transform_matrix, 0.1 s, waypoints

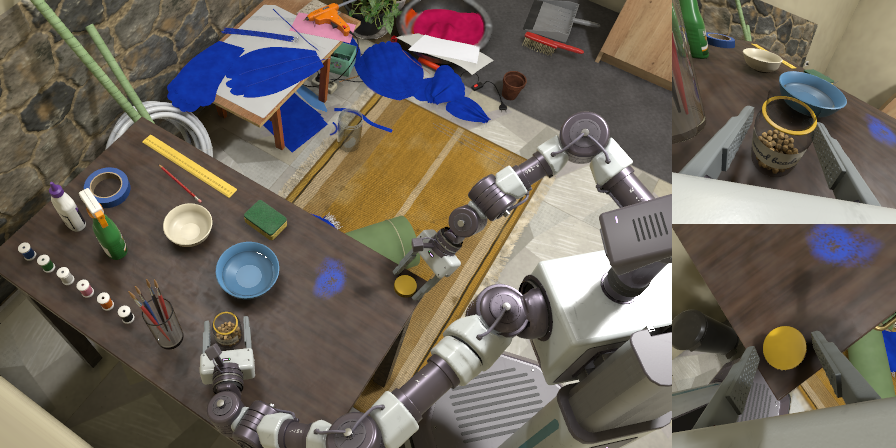R 287 294 17, -22 59 -78, 94 35 0, 69. L 254 729 48, 96 -7 -26, -7 -100 1, 76. Camera -328 649 1397, 50 -14 -85, -21 -98 4
right matrix: -0.277 0.936 -0.216 0.287 0.730 0.351 0.586 0.294 0.625 0.005 -0.781 0.017; gripper: 0.069
left matrix: 0.257 -0.071 0.964 0.254 -0.012 -0.997 -0.070 0.729 0.966 0.007 -0.258 0.048; gripper: 0.076

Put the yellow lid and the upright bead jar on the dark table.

right matrix: -0.275 0.937 -0.215 0.288 0.733 0.349 0.584 0.291 0.622 0.003 -0.783 0.020; gripper: 0.079
left matrix: 0.256 -0.072 0.964 0.247 -0.013 -0.997 -0.071 0.730 0.967 0.006 -0.256 0.050; gripper: 0.088
